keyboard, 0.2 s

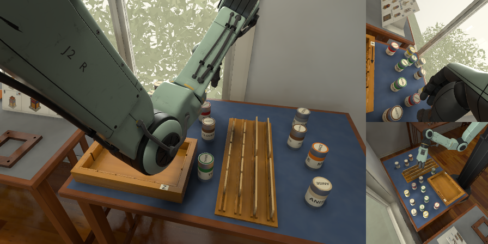R 75 349 663, 17 98 10, -50 0 86, 18, tips 20 36 149, 30 73 150, 8 73 150, -13 48 80. Base. Camera 622, -2 61 79, 100 3 0

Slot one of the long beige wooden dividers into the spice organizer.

> d10 f24 s12 i1 q8 l1 x15 thumb 1 6 -2 index -1 -4 -1 middle 0 -4 -2 ring 0 0 -2
